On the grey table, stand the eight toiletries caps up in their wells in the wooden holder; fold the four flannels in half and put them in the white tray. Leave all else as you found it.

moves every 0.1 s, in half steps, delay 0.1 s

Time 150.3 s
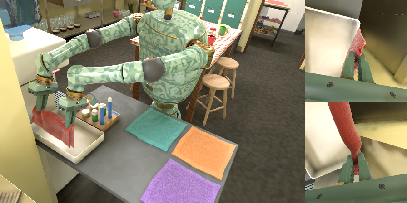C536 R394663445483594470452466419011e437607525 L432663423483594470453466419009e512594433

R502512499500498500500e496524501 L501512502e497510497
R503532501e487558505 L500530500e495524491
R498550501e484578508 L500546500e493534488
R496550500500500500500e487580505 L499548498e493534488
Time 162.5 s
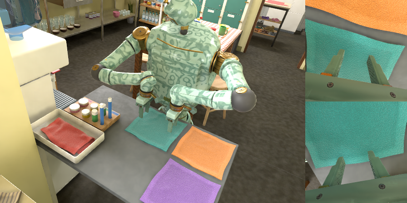C536 R510690486500600500450500413050e446650516 L548690463501600500450500413049e598609419

R501532502 L500530500
R501526502 L501524502
R501520502 L501518502
R501514502 L501514502
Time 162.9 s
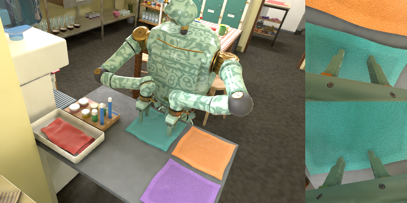C536 R511698486500600500450500413050e448656520 L548698463501600501450501413049e597614419

R500506500 L500506500
hold
hold
hold
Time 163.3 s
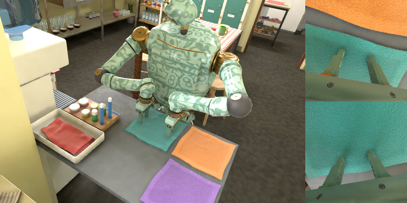C536 R510700486500600500450500413050e449658521 L548700463501600501450501413049e597615419

R501500502 L500500500
R501502502 L500504500
R501506502 L503506501
R500506500 L503504501
R500504500 L501504502
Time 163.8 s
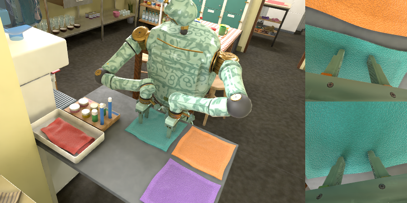C536 R511701486500600500450500413050e449658522 L548701463501600501450501413049e597616419

R500504500 L501506502
R500506500
R500504500 L501504502500500500500
hold
hold
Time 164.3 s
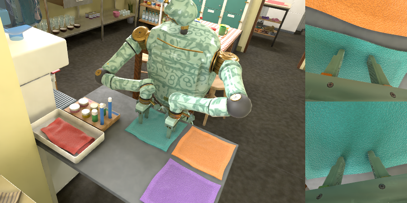C536 R511701486500600500450500413050e449658522 L548701463501600500450500413049e597616419

R500504500500500500493 L501504502500500500494
hold
hold
hold
R501504502500500500496 L500504500500500500496
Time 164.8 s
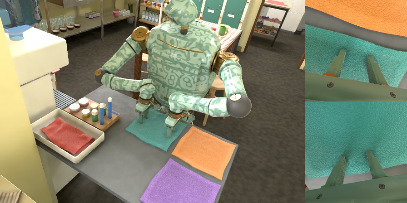C536 R510701486500600500450500413043e449658522 L548701463501600500450500413044e597616419

hold
R501504502500500500495 L500504500500500500494
hold
R500506500500500500495 L500504500500500500496
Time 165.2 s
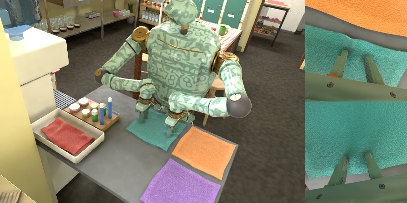C536 R511701486500600500450500413036e449658522 L548701463501600500450500413036e597616419

hold
R500504500500500500495 L500506500500500500494
hold
R501504502500500500495 L500504500500500500496
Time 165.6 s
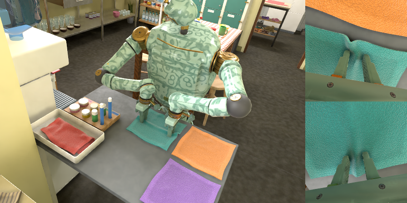C536 R511701486500600500450500413028e449658522 L548701463501600500450500413028e597616419

hold
R500506500500500500496 L500504500500500500494
hold
R501504502502500499494 L500506500500500500496
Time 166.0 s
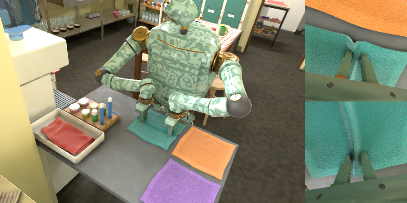C536 R511701486500600499450499413021e449658522 L548701463501600500450500413020e597616419

hold
R500504500500500500496 L500504500500500500494
hold
R501506502500500500494 L500504500500500500494
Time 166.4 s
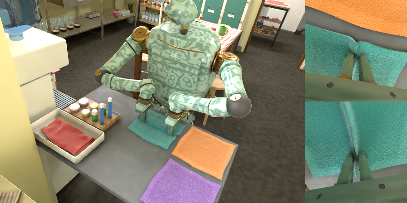C536 R511701486500600500450500413013e449658522 L548701463501600500450500413012e597616419

R501506502500500500494 L500504500500500500494
hold
L499506498
R500504500
L499504498500502500490
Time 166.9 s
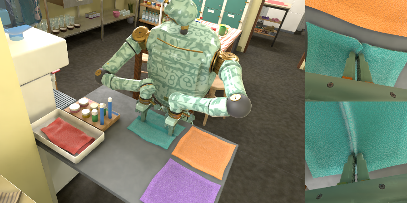C536 R511701486500600499450499414006e449658522 L548701463501600500450501413006e597616419

hold
L499504498500500500500
R501506502
L499506498
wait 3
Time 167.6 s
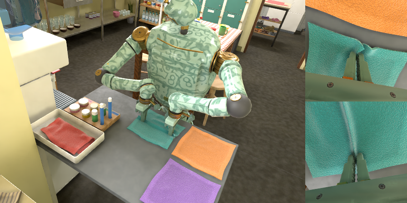C536 R511701486500600499450500414006e449658522 L548701463501600501450501413004e597616419

hold
R500504500
L499504498
hold
hold
R501506502
L499506498
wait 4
R500504500 L499504498
hold
hold
R501506502
L499506498
hold
hold
hold
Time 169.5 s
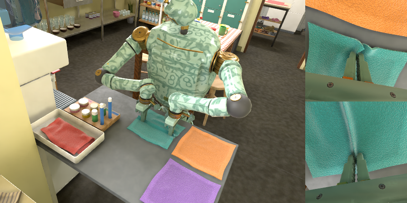C536 R511701486500600499450500414006e449658522 L548701463501600501450501413004e597616419

hold
hold
R500504500 L499504498
hold
hold
R501506502
L499506498
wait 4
R500504500
hold
L499504498
R501506502
hold
L499506498
hold
hold
hold
R500504500
hold
L499504498
hold
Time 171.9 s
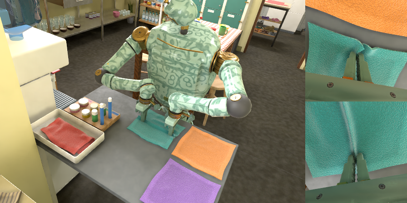C536 R511701486500600500450500414006e449658522 L548701463501600501450501413004e597616419

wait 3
R498496501 L500496500
R498484501 L502484499
R499470498 L500470500
R499456496 L500456500498500501500
R497442492 L499444496
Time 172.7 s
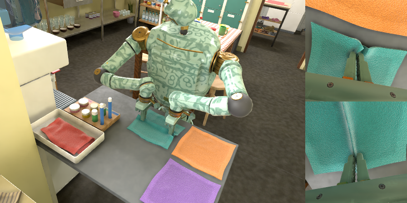C536 R510698486500600500450500414006e448656520 L548698463501600500450501413004e597614419

R495434491 L495436493
R490434484e487446471 L493434488500500500500
R485436478e488450474 L489436481
R483442472e490450478 L483442472499500503500
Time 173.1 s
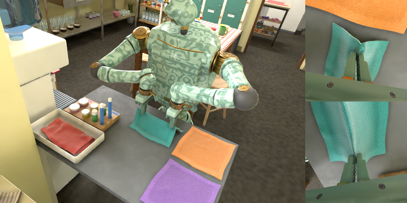C536 R509685484500600499450499414006e445644514 L547685461500600500450500413004e600605419

R479446465498498501500e490452484 L479446465497500503500
R474448458497498503500e491458488 L474448458496500501500
R471456457497500503500 L471454457496500501500
R470460453 L470460453496500501500
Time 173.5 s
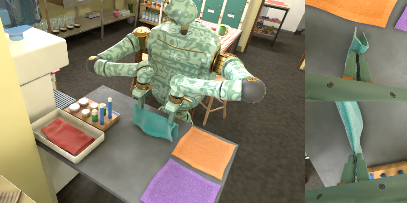C536 R504673476499600498450498413006e443634510 L543673454499600498450498413004e603597420

R468464452496500501500 L469464452496500501500
R467468450 L467468450496500501500
R464474449497500503500 L465472447494500502500
R463480445497500503500e505496492 L464478443
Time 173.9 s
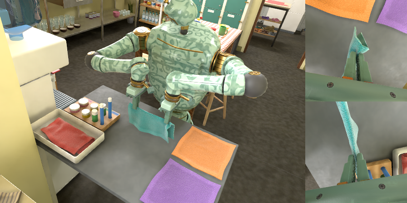C536 R499666467498600497450496413006e442628508 L537666445498600497450496413004e603592421

R463486445494500502500e509506490 L464486443495500504500
R462492444e509508490 L464490443495500504500
R460494444497500503500e513508489 L464494443494500502500
R460496444495500504500 L462496444494500502500
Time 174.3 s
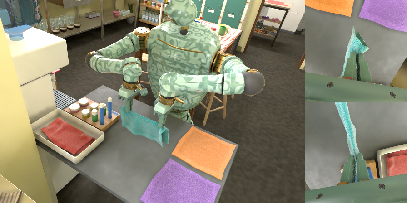C536 R490662453497600494450494413006e443628506 L528661431496600494450493414004e600591421

R462498444 L462498444494500502500
R460500444495502504500 L463498441494500502500
R460500444 L463498441
R460500444495500504500e527514480 L462498442495500504500
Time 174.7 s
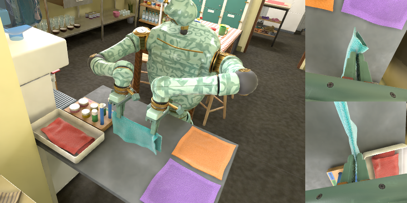C536 R481661441496600492450491414006e447629503 L519661419495600491450490414004e593591422

R463500445e530514478 L464498443
R467500450495500504500 L469498450494500502500
R472500459 L474498458
R479500472 L483500470
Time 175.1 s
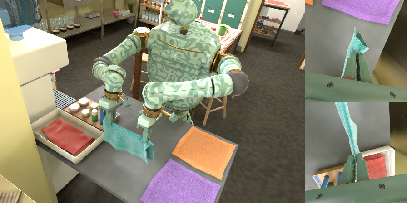C536 R474661430495599490451489414006e453631498 L512660408493599490450488414004e586593423

R484498480 L488500479496500501500
R492500490 L496500489
hold
L502500499
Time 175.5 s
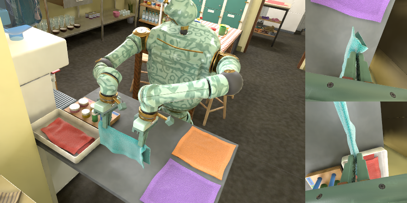C536 R470661424494599489451487414006e456630496 L508660402493599488450486414004e582594423

hold
hold
hold
B502498494
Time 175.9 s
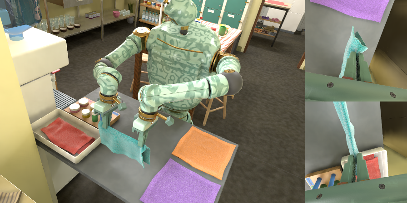C536 R470661424494599489451487414006e456630496 L508660402492599488450486414004e582594423

B505495482
B508491466
B511488453
B514485444
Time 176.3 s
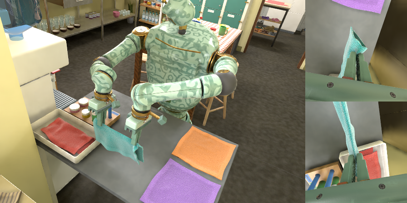C536 R462661428493599489446487417006e450630501 L498660404492599489446486417004e573594422

B516484439
B516483438
B515484440
B513486447
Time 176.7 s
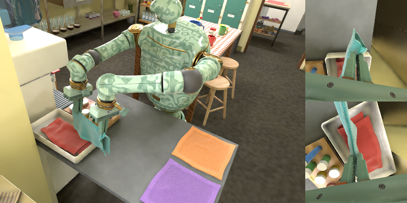C536 R436661444492599490434487426005e434630520 L468660415490599490434486426004e541594421

B510489457
B507492471
B504496487
hold
